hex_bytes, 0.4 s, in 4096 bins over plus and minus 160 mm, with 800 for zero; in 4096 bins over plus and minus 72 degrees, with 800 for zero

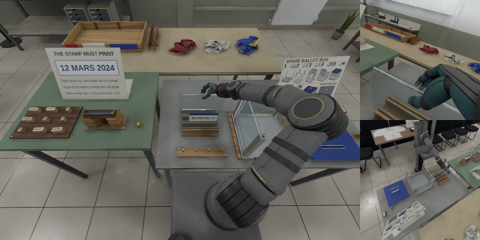R 125 596 564, -50 86 5, -2 -6 100, 24, tips 13 21 105, 18 57 105, 3 58 106. Base. Head 0 56. Camera 819, 0 83 56, 100 0 0

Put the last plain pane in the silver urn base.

7FD7F9820800800800BD37FF81F7FF7FA7E08008047E2800800800800800800
